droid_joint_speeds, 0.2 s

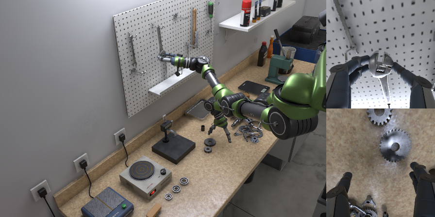R joints 0 39 37 0 -116 0, 601 -222 44, 0 0 -100, 100 0 0, 126, tips 0 -75 146, 12 74 147, -12 74 147. L joints -30 61 45 -93 -66 -26, 907 -59 584, 100 -3 -2, 3 96 26, 46, tips 0 32 145, 12 -31 146, -12 -31 146. Torso joints 816. Camera -128 1085 1254, 57 -61 -55, -76 -65 -5

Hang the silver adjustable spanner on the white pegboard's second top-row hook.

[0.00, -0.02, 0.04, 0.00, -0.02, 0.00, 0.00, 0.000, 0.000, 0.000, 0.000, 0.000, 0.000, 0.000, 0.000, 0.000, 0.00, 0.00, 0.00, -0.03, 0.00, 0.00, 0.75, 0.000, 0.000, 0.000, 0.000, 0.000, 0.000, 0.000, 0.000, 0.000, 0.000]
